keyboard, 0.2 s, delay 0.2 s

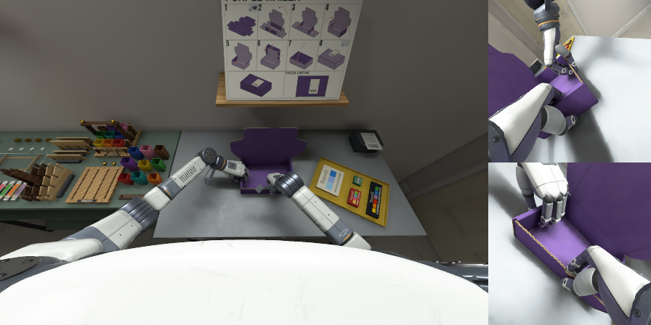R 129 720 305, 3 99 -17, -17 17 97, 0, tips 18 37 125, 22 50 125, 5 48 122, -12 45 121, -28 49 109. L -16 728 362, 21 98 -1, -98 21 6, 3, tips 15 -40 123, 21 -58 125, 4 -58 125, -13 -58 121, -28 -58 110. Base. Head 0 57. Camera 1548, 0 84 54, 100 0 0

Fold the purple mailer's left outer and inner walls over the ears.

L> d1 w1 j3 z2 thumb 0 18 7 index 1 -12 4 middle 0 -6 2 ring 0 -4 1 little -1 -3 0
